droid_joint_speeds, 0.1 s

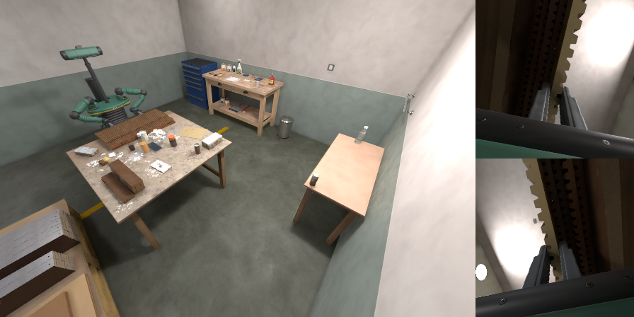R joints 58 94 32 137 132 97 32, 492 -202 936, 100 -1 0, 0 0 -100, 17. L joints 61 96 33 137 130 93 30, 494 200 936, 100 0 0, 0 0 100, 17. Torso joints 676. Base. Camera 2935 -789 2123, -44 60 -67, 80 60 0

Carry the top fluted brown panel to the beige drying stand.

[0.00, 0.00, 0.00, 0.00, 0.00, 0.00, 0.00, 1.00, 0.00, 0.00, 0.00, 0.00, 0.00, 0.00, 0.00, 1.00, 0.000, 0.000, 0.000, 0.00]
